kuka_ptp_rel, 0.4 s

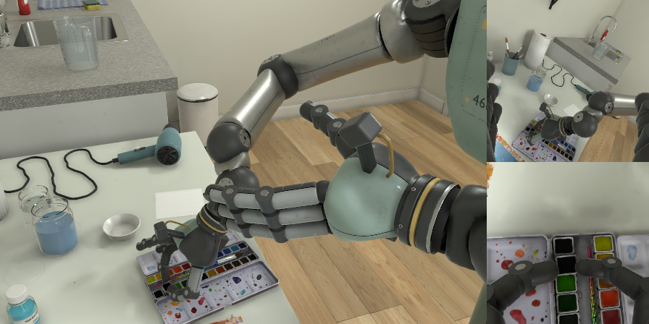R joints 48 47 -68 107 -52 -55 -164, 595 -206 19, 59 -2 -81, 18 -97 15, 13, tips 0 -17 129, 23 96 134, 0 14 131, -23 96 134. L joints 28 51 -19 138 -38 -8 -170, 493 32 400, 48 -87 -7, -80 -47 37, 126, tips 0 76 145, 23 -74 147, 0 -74 147, -23 -74 147. Torso joints 680. Camera 647 400 630, -27 -82 -51, -95 32 0

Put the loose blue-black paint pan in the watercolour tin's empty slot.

R: PTP_REL {A1 0.82, A2 0.06, A3 -1.77, A4 -0.46, A5 1.43, A6 0.37, A7 -0.19}
R: GRIP(10.0)
L: PTP_REL {A1 -0.01, A2 -0.05, A3 -0.06, A4 -0.09, A5 0.01, A6 0.00, A7 -0.10}
